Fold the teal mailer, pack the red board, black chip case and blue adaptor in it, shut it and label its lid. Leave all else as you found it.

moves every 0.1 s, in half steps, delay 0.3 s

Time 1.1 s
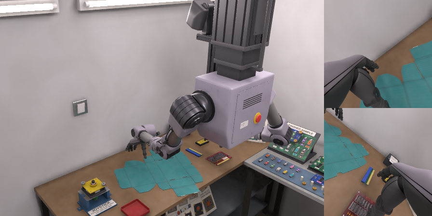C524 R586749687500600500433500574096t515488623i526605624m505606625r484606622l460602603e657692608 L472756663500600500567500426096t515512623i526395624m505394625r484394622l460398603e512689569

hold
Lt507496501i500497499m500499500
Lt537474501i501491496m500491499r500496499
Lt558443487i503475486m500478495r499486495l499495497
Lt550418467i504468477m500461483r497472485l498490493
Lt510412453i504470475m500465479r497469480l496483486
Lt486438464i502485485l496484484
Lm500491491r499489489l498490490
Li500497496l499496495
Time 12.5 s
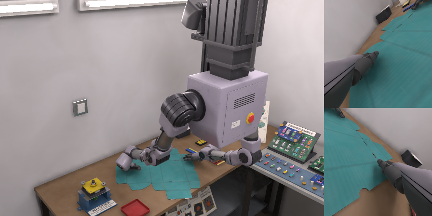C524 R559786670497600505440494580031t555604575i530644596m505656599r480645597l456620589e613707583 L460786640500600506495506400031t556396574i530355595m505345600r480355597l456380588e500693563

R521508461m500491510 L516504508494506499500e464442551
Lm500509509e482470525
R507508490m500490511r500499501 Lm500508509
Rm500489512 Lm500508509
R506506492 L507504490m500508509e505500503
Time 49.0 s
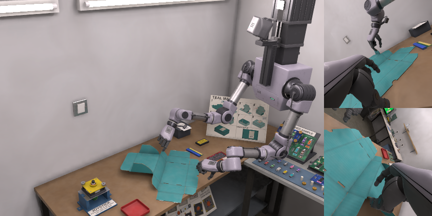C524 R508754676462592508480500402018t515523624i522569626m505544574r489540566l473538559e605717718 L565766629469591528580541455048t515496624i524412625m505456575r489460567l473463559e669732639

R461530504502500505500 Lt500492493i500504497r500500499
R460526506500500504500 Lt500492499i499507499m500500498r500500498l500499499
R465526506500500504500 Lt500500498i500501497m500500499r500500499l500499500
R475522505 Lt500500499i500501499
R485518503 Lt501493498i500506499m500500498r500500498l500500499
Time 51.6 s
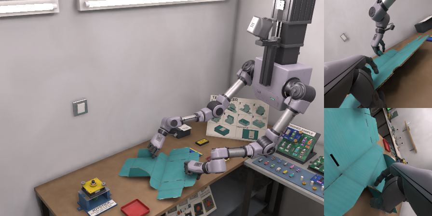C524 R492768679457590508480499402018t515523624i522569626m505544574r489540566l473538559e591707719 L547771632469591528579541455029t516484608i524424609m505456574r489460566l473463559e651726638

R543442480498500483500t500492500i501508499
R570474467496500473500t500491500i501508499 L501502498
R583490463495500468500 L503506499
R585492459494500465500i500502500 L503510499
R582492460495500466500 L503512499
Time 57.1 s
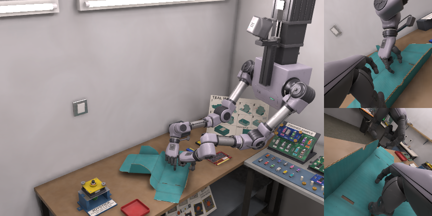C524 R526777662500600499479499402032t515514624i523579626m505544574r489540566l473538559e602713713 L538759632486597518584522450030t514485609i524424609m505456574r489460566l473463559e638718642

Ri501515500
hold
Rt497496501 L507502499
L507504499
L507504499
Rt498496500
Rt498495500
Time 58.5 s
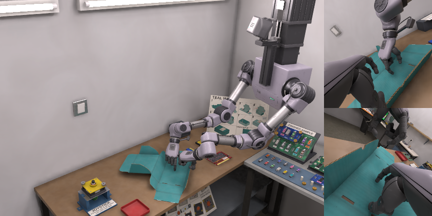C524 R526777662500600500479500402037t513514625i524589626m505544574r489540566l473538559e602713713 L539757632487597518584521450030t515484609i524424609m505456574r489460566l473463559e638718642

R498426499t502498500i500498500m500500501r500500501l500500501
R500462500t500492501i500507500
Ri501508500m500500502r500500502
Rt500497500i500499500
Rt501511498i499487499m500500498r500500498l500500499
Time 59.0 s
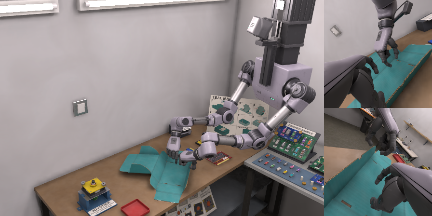C524 R527765663500600501479501402020t515524623i523576625m505544572r489540564l473538557e605714712 L540757632487597518584521450030t515484609i524424609m505456574r489460566l473463559e638718642

Rt501522496i498477497m500500497r500500497l500500497 Li500499502
Rt502526494i498472494m500500497r500500497 Lt500503507i500494509
Rt501518496m500500497r500500497l500500498 Lt500512514i501484515
Rt501508498m500500497r500500497l500500498 Lt500523514i501480513
Rt500501500i500499500m500500497r500500497l500500498 Lt501523507i502480505
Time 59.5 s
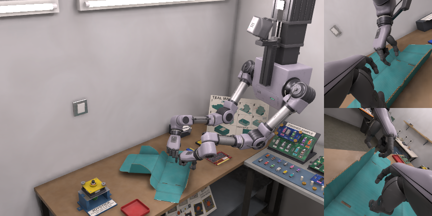C524 R527764663500600501479502402027t515518624i523578625m505544573r489540565l473538559e605714712 L540757632487597518584521450030t515484609i524423610m505456574r489460566l473463559e638718642

Rm500500497r500500497l500500498
Rm500500497r500501497l500500498 Lt500506499
Rm500500497r500501497l500501498 Lt500503500
Rm500500497l500501498
Rt498486505i501512505m500500508r500499508l500499506
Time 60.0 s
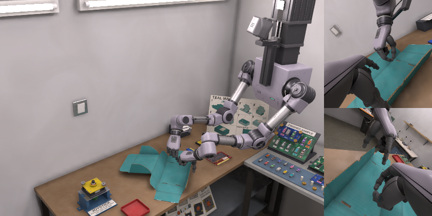C524 R527764663500600501479502402000t517539620i521555620m505544568r489540560l473538555e605714712 L540757632487597518584521450069t515509623i526396625m505456574r489460566l473463559e638718642

Rt498483505i501516505l500498506
Rt499482504i502517504m500500507r500500507l500499505
Rt500486501i501513501m500500503r500500502
Rt500488500i501511500m500500501
hold
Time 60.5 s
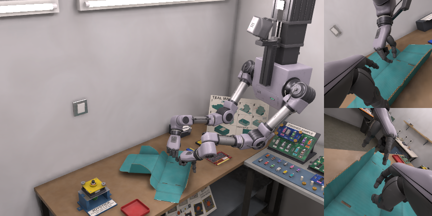C524 R527764663500600501479502402011t515528624i522565625m505543572r489540564l473537558e605714712 L540757632487597518584521450072t515512623i526395625m505456574r489460566l473463559e638718642

hold
Rt500499500
R502500496500496500500 L510498494498502499500t500496501i500505501
R507496488499482502500t500496500i500503500 L542492481495512497500t499493501i499508501
R513492480498468504500 L571488469493520496500t499493501i499507501
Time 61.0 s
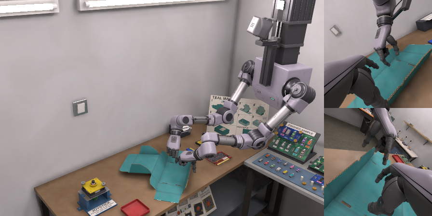C524 R527764663500600501479502402035t515512625i524581626m505543574r489540566l473537559e605714712 L540757632487597518584521450072t515512623i526395625m505456574r489460566l473463559e638718642

R516490474497462505500t500497500i500503500 L582486464492522494500t500494501i500505500
R515490476497462505500 L581486466492522494500i499504500
R512490477497462505500 L583486467492524494500i499504500
R515492476497462505500 L575488470492522494500i500504500
R515492476497464505500 L541494483t500501499i500504500
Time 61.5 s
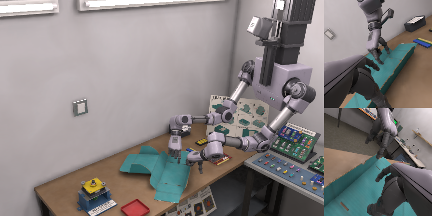C524 R530762659498600500499500400040t515508625i524584626m505543574r489540566l473537559e603712710 L552755626491599515578516440061t515505624i525404626m505456574r489460566l473463559e644722639

R513490475497464505500 L512498495t500500499i500504500
R512490477499462506500 Lt500498500i500504500
R512490477499464506500 Lt500496500i500504500
R515492476498464504500 Lt500496500i500504500
R513492480498468504500 Li500504500
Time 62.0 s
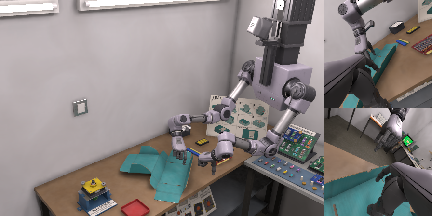C524 R533760652493600496534499406041t515508625i524585626m505543574r489540566l473537559e599706706 L567752621496599510569510429055t515503625i524410626m505456574r489460566l473463559e651725634

R507494488499482502500 Lt500497500i500505500
R501500498500496500500 Lt500497500i500505500
Lt500497500i500505500
Lt500497500i500505500
Lt500497500i500505500
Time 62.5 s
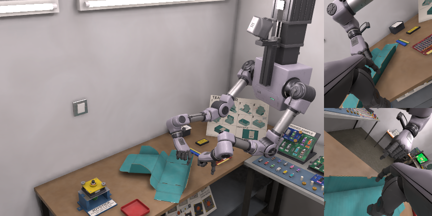C524 R536758647490599492560500420041t515508625i524585626m505543574r489540566l473537559e594698702 L567752620496599510569510429047t515498625i524417626m505456574r489460566l473463559e651725634

R500500500 Li500505500
L498500499t500497500i500505500
L496498500i500505500
Lt499497500i499506500
Lt499497500i499506500
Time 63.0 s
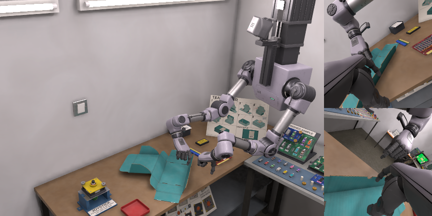C524 R536758647490599492560499420041t515508625i524585626m505543574r489540566l473537559e594698702 L567752620496599510569510429039t515494625i523425626m505456574r489460566l473463559e651725634

Lt500496500i500506500
Lt500496500i499506500
Lt500495500i499506500
Lt500495500i499506500
Lt500494500i499506500 B501506494
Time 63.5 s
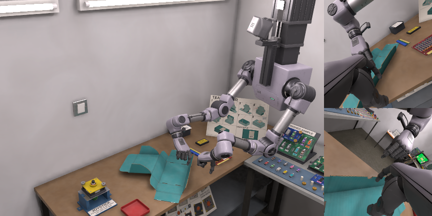C524 R536758647490599492560499420041t515508625i524585626m505543574r489540566l473537559e594698702 L566752620496599510569510429030t515489625i522433626m505456574r489460566l473463559e651725634

Lt500494500i499506500 B504515484
Lt500493500i499506500 B507526472
Lt500493500i499507500 B510536462
Lt500493499i499506499 B513545453
Lt500493499 B515552445
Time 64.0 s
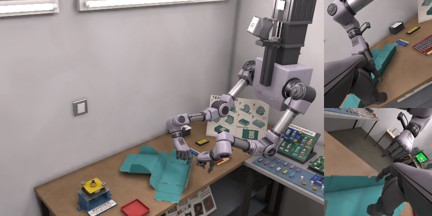C524 R536758648490599492558500419041t515508625i524585626m505543574r489540566l473537559e595698701 L565752621497599510568510427018t515482625i521443626m505456574r489460566l473463559e650725631

Lt500494500 B517557440
L500500500 B519562434
Lt500495500 B519562434
Lt500494500 B519563432
Lt500494500 B518560436
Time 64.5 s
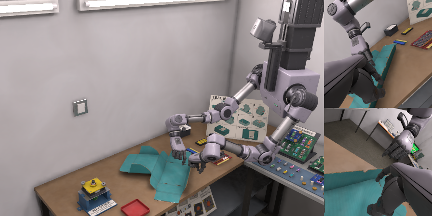C524 R530758649489599494542500409041t515508625i524585626m505543574r489540566l473537559e598698690 L554752617499599511553510416004t515471624i521450625m505456574r489460566l473463559e639725612

Lt500495500 B518557439
Lt500495500 B516551445
Lt500495500 B513545452
Lt500495500 B510537461
Lt501496499i500503499 B507526472
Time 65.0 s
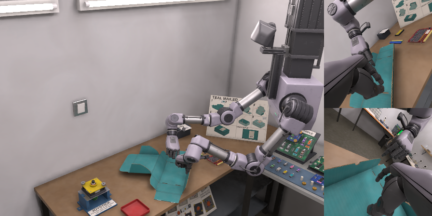C524 R522758651488599497518499402041t515508625i524585626m505543574r489540566l473537559e599698675 L537752614501599511531510405000t515464624i521450625m505456574r489460566l473463559e619725589

Lt502486495i499514494m500500498r500500498l500500498 B504516483
Lt502486494i499515493m500500497r500500497l500500497
Lt501495498i500506498m500500497r500500497
Lt501498499i500503499m500500497r500500497l500500498
Lm500500497r500500497l500500498
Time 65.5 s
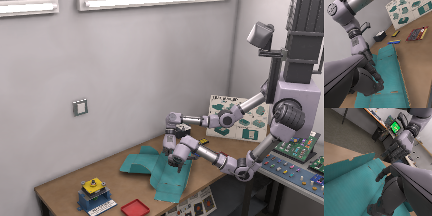C524 R518758654487599499505499400041t515508625i524585626m505543574r489540566l473537559e597698667 L528752615503599510518510402000t515459624i521450625m505456574r489460566l473463559e606725579

Lm500500497r500499498l500499498
hold
hold
R500502500 L500502500
R500512500e500512500 L500512500e500512500
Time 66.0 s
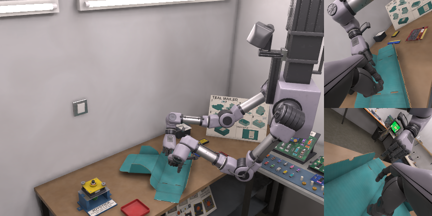C524 R518758654488599499505499400041t515508625i524585626m505543574r489540566l473537559e597698667 L529752615503599511518510402000t514460624i521451625m505456568r489459561l473462555e606725579

R500528500e500528500 L500528500e500528500
R500542500e500540500 L502542501i500503499e500540500
R500544500e499540502 L500546500e500542500
R500544500e500542500 L500544500e500542500
R500532500e501542498 L500532500e498540499
R500516500e501526498 L500516500t501497499e498524499
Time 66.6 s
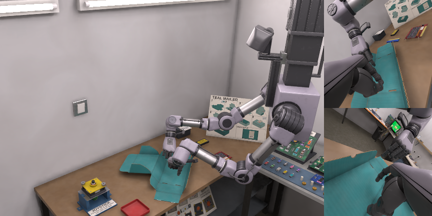C524 R519762654488599499505499400041t515508625i524585626m505543574r489540566l473537559e597703667 L529757615503599511518510402000t514460624i521451625m505456568r488459561l473462555e606730579

hold
hold
hold
hold
R520500504499490502500 L520472479496508500500
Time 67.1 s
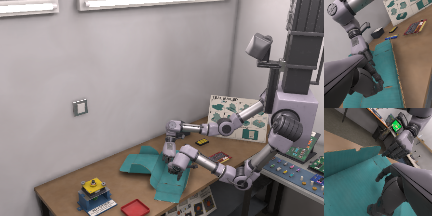C524 R518770654487599499505499400041t515508625i524585626m505543574r489540566l473537559e597711667 L529765615503599511518510402000t514460624i521450625m505456568r488459561l473462555e606738579

R536498508501482503500 L543446457493516501500
R529500504 L560456442491520500500
R510500498500496500500 L563482441491520500500
R500500500 L549522458491520500500
L532556478492518498500
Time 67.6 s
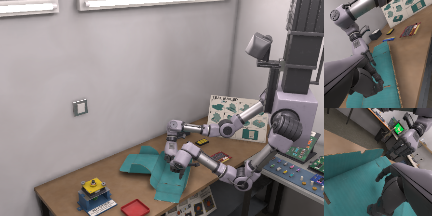C524 R522770655486599498512500401041t515508625i524585626m505543574r489540566l473537559e600715666 L533759611503600508512507401000t514460624i521450625m505456568r488459561l473462555e607739576

L517546493495512497500
hold
hold
hold
R500518500 L500500500
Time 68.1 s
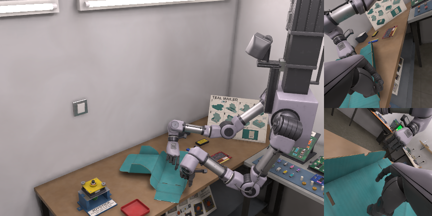C524 R524770655486599498514500401041t515508625i524585626m505543574r489540566l473537559e601716666 L544765601504600500496500400000t514460624i521450625m505456568r488459561l473462555e614742570

R501536498 L498504499
R501538498 L499524497
R503530499 L496542500
R505526498 L478530504
R509530500 L457504509
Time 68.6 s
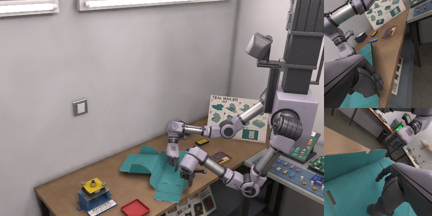C524 R524773655486599498514500401041t515508625i524585626m505543574r489540566l473537559e601715666 L544765601504600500496500400000t514460624i521450625m505456568r488459561l473462555e613742570

R510532498 L447490510
R510532498i500500501 L450488514
L456488524504502497500
L460490533507504495500i500502499
L469490542510506494500
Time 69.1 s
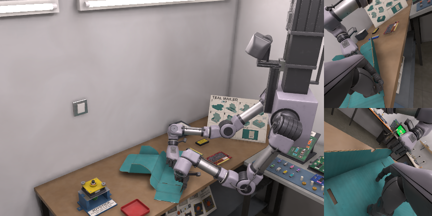C524 R524777654486599497514499401041t515508624i524585625m505543574r489540566l473537559e601715667 L536770603504600500496500400000t514460624i521450625m505456568r488459561l473462555e607739572

Rt500502500 L480490555514508491500t501496498
Rt500503500i500507502 L495494565516508491500
Rt500503500i501511502 L512498567516508491500i500496501
Rt500503500i501517502 L532502564516508488500t503482494i499506497m500500501
Ri502522502 L542506561514508487500t505470487i499516490m500500499r500500499
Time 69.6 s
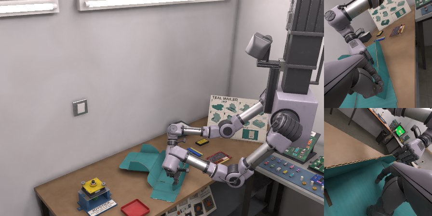C524 R522777654485599496513498401039t515506624i523576624m505543574r489540566l473537559e600715667 L526767611510599506491507401000t513464625i520456623m505456568r488459561l473462555e595732577

Rt500501500i502526502 L546512549512508490500t506463483i499521486m500500497r500499498l500499498
Ri503529501 L546512538513508493500r500499497
Rt501500500i503530500 L541514522510506494500m500500497l500499498
Rt500499500i503530498 L535514507506506492500t508469485i499521486m500499498r500499498l500499498
Rt500499500i503530498 L525510500t508481490i499514490m500499498r500499498
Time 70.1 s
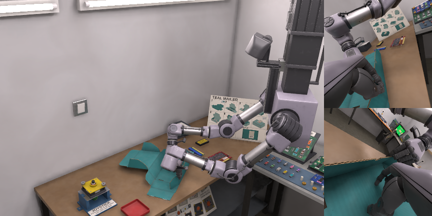C524 R522777655485599497513499401033t515509624i523571625m505543574r489540566l473537559e600715667 L533768625520596517485520403000t514465624i520459622m505456567r488459560l473461554e596731583

Ri503530497 L514506496t508482491i499514490
Ri503528497
Ri503529496 L506500494t507485493i499511492m500499498r500499499l500499499
L490484488495496504500t506493498i500504497m500499497r500499498l500499498
Rt502507500i499489501 L472468481491492509500t504501502i500496501r500499498
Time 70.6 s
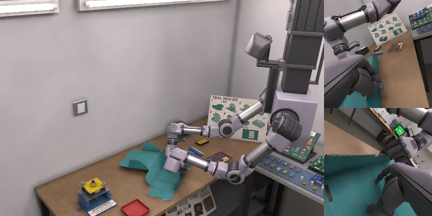C524 R522777656485599496513498401038t515508624i523580626m505543574r489540566l473537559e600715668 L539770629525595521482526405000t511448619i519465618m505455563r488457556l472460551e599733583

Rt504521500i497467503m500500497r500501498l500501498 L462458473488492510500t503508505i501490504r500499498l500499498
Rt505534497i496454500r500500497l500500497 L464454465488492510500t503507504m500501502r500501501l500501501
Rt505541494i496449497m500500497r500500497 L478448461489492508500t503506503m500502504r500502503l500502503
Ri496456495m500500497r500500497l500500498 L489446465492494507500t502506502m500502505r500502505l501502504
Rt502508498i497469496m500500497r500500497l500500498 L500468479495496504500t502506502m500501505l500501504
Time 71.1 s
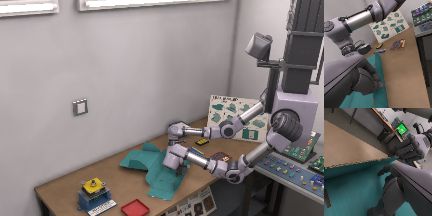C524 R523778654485599499514501401058t512502624i526607622m505543574r489540566l473537559e601716666 L535765626520596518485521403000t510450621i520461619m505454560r488456554l472459549e596731583

Rt499473505i500498501m500500504r500500504l500500504 L504492497r500501503
Rt498467506i501512503l500500504 Lt501506502i500494503m500500503
Rt499472503i502518503
Rt500474502i502518502
Rt500478500i501518501
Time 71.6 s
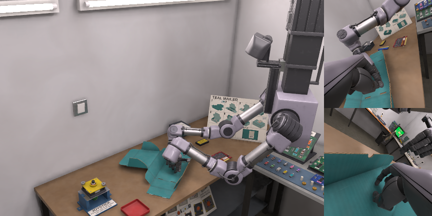C524 R523777653486599495514497401007t516534621i523570623m505543570r489540562l473537556e601715667 L529754617513598512490513401000t510451622i520459620m505456566r488459559l473461554e594731580

Rt501482500i502519501 L507502499t500506502
Rt501488499i502520501 L508504498i500494503
Rt500503500i502520500 L509504496t500506501
Rt500509501i502520500
Rt500509501i502521499
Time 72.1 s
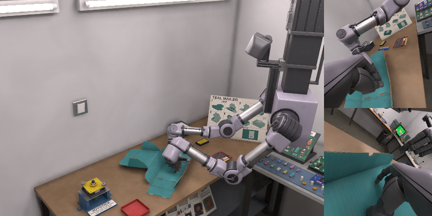C524 R523777655486599496514498401044t515501624i523578625m505543574r489540566l473538559e600715667 L530753618513598512489513401000t509451622i520458621m505456567r488459560l473461554e594731580

Rt500506500i502522499
R516530488
R516520486t500504500i502522498
R516508486t500501500i502523498
R512492490i501509498 L505502496
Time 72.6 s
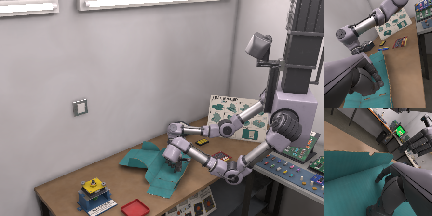C524 R523777656486599496514498401041t515505625i524581626m505543574r489540566l473538559e600715668 L530754618513598512489513401000t508454622i520456622m505456568r488459560l473461554e595731580

R504474497i499488501
R497462501i499483501 Lt500503501
R498464499i499486501
R501482498
hold
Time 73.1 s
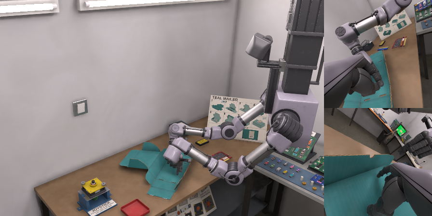C524 R525776654487599498514499401049t515508624i526601624m505543574r489540566l473538559e602717666 L531754617513598512490513401000t508455622i520456622m505456568r488459560l473461554e595731579

hold
R499500502 L501502494
R492502511498500499500 L505502460500496504500
R488504518496500500500 L511502429502492510500
R491502513 L508502446t501502501
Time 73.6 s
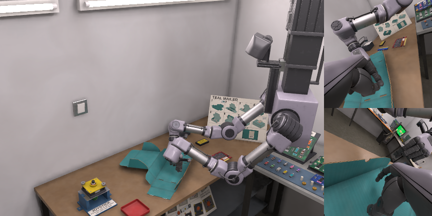C524 R525770654486599498514500401041t515508624i524585626m505543574r489540566l473538559e602717665 L531754617513598512490513401000t508455622i520455623m505456568r488459560l473461554e595731580

hold
L499500502
hold
hold
hold
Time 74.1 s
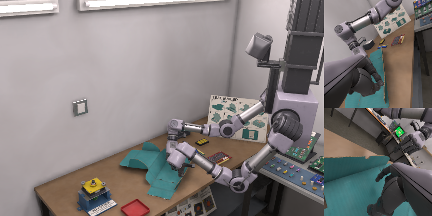C524 R523770657486599496514498401041t515508624i524585626m505543574r489540566l473538559e600715668 L532754607508599513492514401000t508456622i520455623m505456568r488459560l473461554e598735569

R500502500 L497500501
R501502498 L495500502
hold
hold
hold
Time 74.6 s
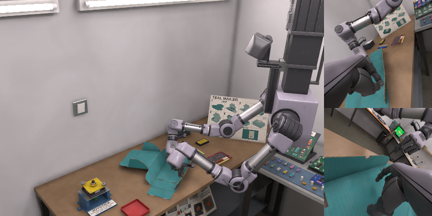C524 R523770657486599496514498401041t515508624i524585626m505543574r489540566l473538559e600715668 L532754607508599513492514401000t508456623i520455623m505456568r488459560l473461554e598735569

B500502498
B501512487
B503527471
B504537459
B504538458
B502528470
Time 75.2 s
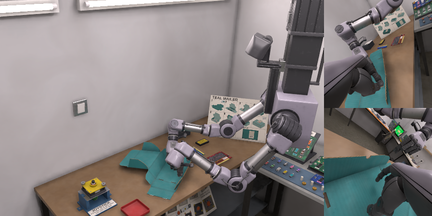C524 R523770658486599496512498401041t515508624i524585626m505543574r489540566l473538559e601715667 L531754608509599513491514401000t508456623i520455623m505456568r488459560l473461554e597734568

hold
hold
hold
hold
hold
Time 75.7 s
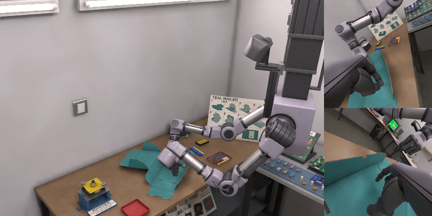C524 R523770658486599498500498400041t515508624i524585626m505543574r489540566l473538559e602715660 L525754608510599511479513403000t508456623i520455623m505456568r488459560l473461554e586734562

hold
Lt502501501
hold
hold
Li500499500
